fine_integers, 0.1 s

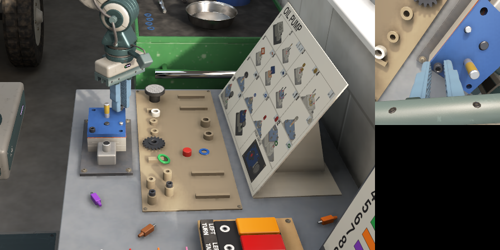R 441 -118 67, 1 -1 -100, -75 -66 0, 17. Base. Camera 431 -1311 766, 12 84 -53, 99 -11 5
44120,-11781,6707,28620,-12841,125,1718,0,0,0

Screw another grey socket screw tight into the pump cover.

44120,-11782,6700,31033,-4729,140,1718,-2,-1,2
